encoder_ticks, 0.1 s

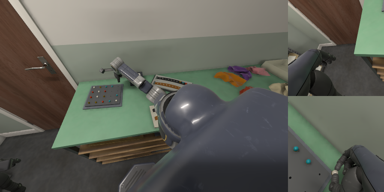R joints 40 60 -48 61 22 -73 32, 657 -406 80, 0 0 -100, 87 -50 0, 1, tips 18 34 106, 18 57 108, 6 43 66, -9 40 58, -21 40 53. L joints 60 54 -67 124 40 -98 38, 442 220 150, 0 0 -100, -100 0 0, 96, tips 15 12 123, 21 -106 124, 4 -106 125, -13 -107 122, -28 -104 102. Torso joints 558. Base. Head -50 48. Camera 85 -60 598, 43 -51 -75, -76 -65 0
2506,2727,1506,2741,2300,1214,2411,1,18,34,106,18,57,108,6,43,66,-9,40,58,-21,40,53,2735,2660,1282,3458,2501,928,2478,96,15,12,123,21,-106,124,4,-106,125,-13,-107,122,-28,-104,102,558,0,0,2048,1483,2596

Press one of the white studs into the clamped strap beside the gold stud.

2563,2724,1522,2810,2295,1150,2411,0,18,40,103,19,50,104,6,43,64,-10,41,57,-21,40,52,2735,2660,1282,3458,2501,928,2478,96,15,12,123,21,-106,124,4,-106,125,-13,-107,122,-28,-104,102,558,0,0,2048,1484,2596
